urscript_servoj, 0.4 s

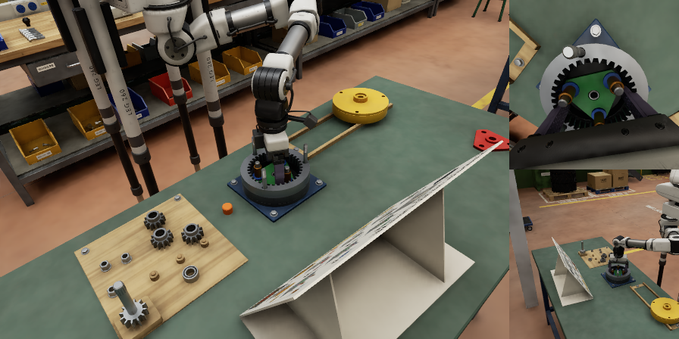R joints -62 101 96 125 84 79 58, 632 -5 53, 0 0 -100, 86 -51 0, 93. Torso joints 650. Base. Camera 1132 -438 591, -62 46 -63, 64 76 -8
servoj([-1.0738, 1.7593, 1.6701, 2.1901, 1.4716, 1.3796, 1.0115])
rq_move(40)
set_torso([0.650])
set_base([0.000, 0.000, 0.0000])

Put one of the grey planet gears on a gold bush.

servoj([-1.0845, 1.8260, 1.5445, 2.1776, 1.3450, 1.4452, 1.0265])
set_base([0.000, 0.000, -0.0001])
